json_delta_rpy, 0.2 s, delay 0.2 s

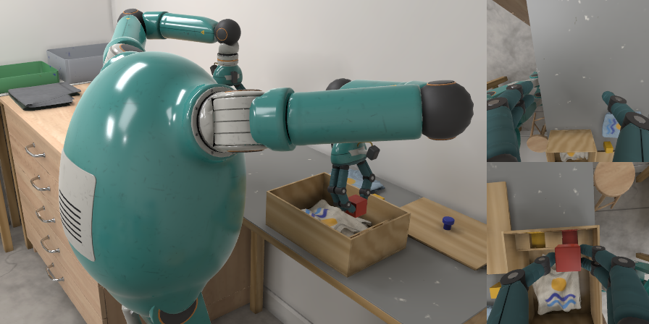R 308 -265 143, 1 -26 -96, -100 1 -2, 31, tips 0 -24 145, 12 24 146, -12 24 147. L 340 263 197, 0 0 -100, 100 -8 0, 105, tips 0 62 146, 12 -60 147, -12 -61 147. Base. Camera -504 -937 677, 55 73 -40, 80 -60 1

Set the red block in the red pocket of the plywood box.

{"right": {"position": {"x": -0.9, "y": -6.5, "z": -4.5}, "rotation": {"roll": 0.1, "pitch": 0.0, "yaw": 0.4}, "grip": 0.13}}
